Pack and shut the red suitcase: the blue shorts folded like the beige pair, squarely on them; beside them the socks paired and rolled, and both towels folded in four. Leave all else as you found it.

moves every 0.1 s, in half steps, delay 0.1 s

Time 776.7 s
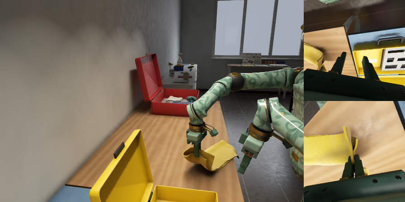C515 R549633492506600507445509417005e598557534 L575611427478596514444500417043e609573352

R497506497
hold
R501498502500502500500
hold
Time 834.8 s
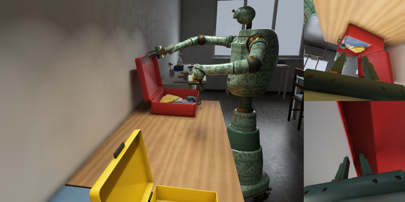C515 R488543813406522525522597494028e610511808 L570588647498564577400500497043e639542582

R503498500500500500494
hold
R500500500500500500494
hold
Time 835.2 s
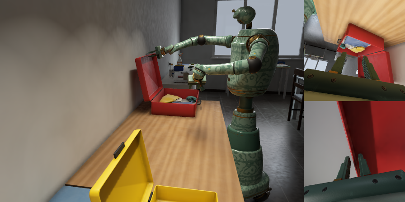C515 R489543813406523525522597494016e610511808 L570588647498564577400500497043e639542582

hold
R502498499500500500494
hold
R500498500500500500497
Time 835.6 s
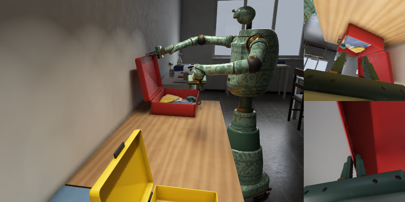C515 R489543812406523525522597494010e610511808 L570588647498564577400500497043e639542582

hold
R501498502500500500497
hold
hold
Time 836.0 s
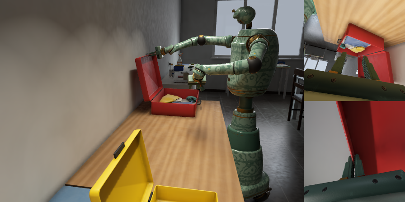C515 R489543812406522525521598494004e610512808 L570588647498564577400500497043e639542582

R501498502500500497504
hold
hold
hold
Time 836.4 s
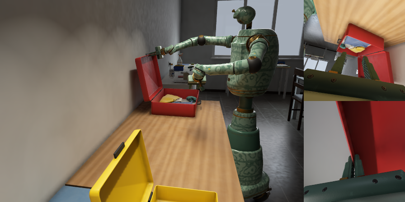C515 R489543812405521525521598494004e610512808 L570588647498564577400500497043e639542582

hold
R507496499500500500500
R513494497501500502500
R522492495501500504500
R532490492502500506500
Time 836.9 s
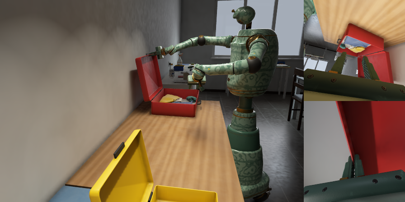C515 R490542812405519525519598495004e611512809 L569588647498564577400500497043e639542582

R539488491504500507500e526494535
R542488489502498509500e526492535
R544488487502498509500
R545488486503498510500
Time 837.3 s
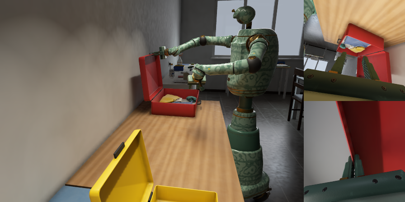C515 R497541810404510526510599497004e616513816 L569588647498564577400500497043e639542582

R545488486503498510500
R545490486503498510500
R545490486503498510500
R547490485503498510500
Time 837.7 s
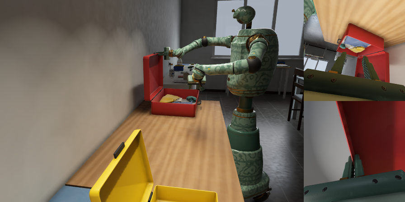C515 R506539808404500526500600500004e621515823 L569588648498564577400500497043e638542583

R547492485503498510500
R546492483503498510500e521506519
R546492483503496510500e520504518
R546494483503496510500e522506518
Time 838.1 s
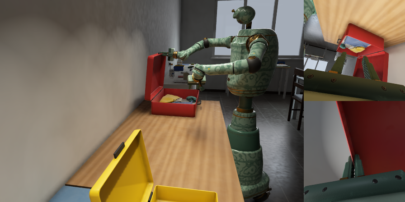C515 R516539806404490526490599502004e626518827 L569588648498564577400500497043e638542582

R546494483505498512500e521508516
R546496483505498512500
R546496483505498512500
R546498483505498512500
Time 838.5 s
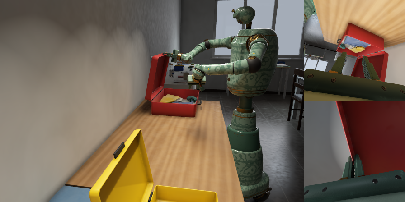C515 R525540804406480526480598504004e629521830 L569588648498564577400500497043e638542582

R546498483505498512500
R546500483505498512500
R546500483505498512500
R544502484506496513500
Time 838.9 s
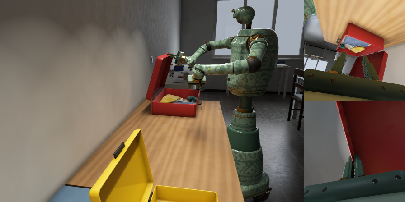C515 R534541801408471526471596507004e632526832 L569588648498564577400500497043e639542582

R538502487505496512500e508510504
R532502489503498510500e504506502
R528500490503498510500
R525500490504498507500
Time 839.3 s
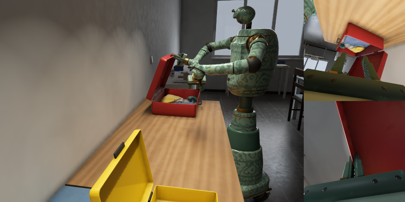C515 R541543800410463524464593509004e634529833 L569588648498564577400500497043e639542582

R519498492502498506500
R512496493
R506496495503498503500
R505494496
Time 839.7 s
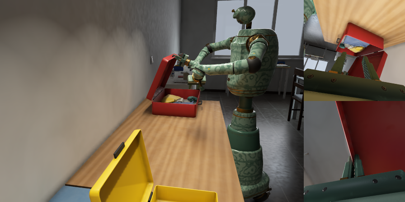C515 R544544799411460524461592510004e635531833 L569588648498564577400500497043e639542582

hold
hold
R503494497501498502529
hold
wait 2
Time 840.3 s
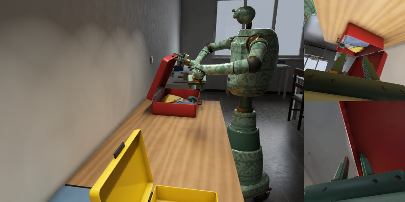C515 R544543798412459523460591510033e635531833 L570588647498564577400500497043e639542582

R498502501
R500496500
R504490499
R503488500
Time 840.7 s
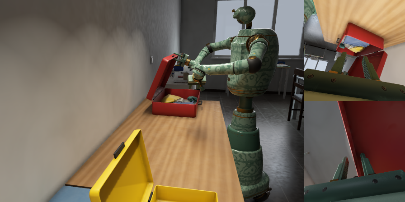C515 R544543798412459523461591510033e635530833 L570588647498564577400500497043e639542582

R501490502
R500494500
hold
hold
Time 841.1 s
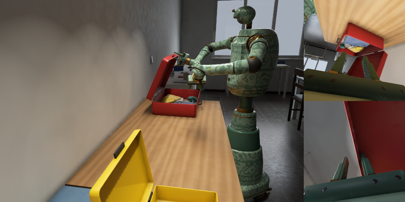C515 R544541798412459523461591510033e636530834 L570588647498564577400500497043e639542582

hold
R498500501497500487506
R494500502494500474513
R494498502492502468500
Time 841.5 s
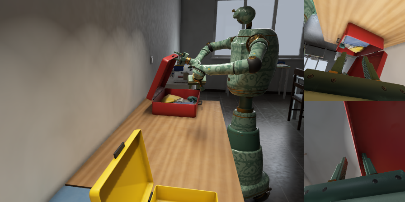C515 R544541798409466523467594508046e636529834 L570588647498564577400500497043e639542582

R494500502492500468500
R493502504490500469500e509470508
R490506503492500471505e505468506
R491508502493500469500
